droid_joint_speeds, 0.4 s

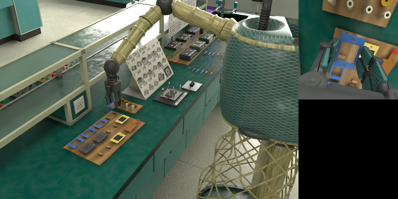R joints 106 22 49 92 106 56 -10, 786 -60 932, 1 0 -100, -94 34 -1, 50. Torso joints 760. Base. Camera 233 1411 1934, 19 -82 -53, -97 -22 0

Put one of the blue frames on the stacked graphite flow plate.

[0.22, 0.34, -0.14, 0.52, -0.17, -0.06, 0.12, 0.60, 0.000, 0.000, 0.000, 0.000]
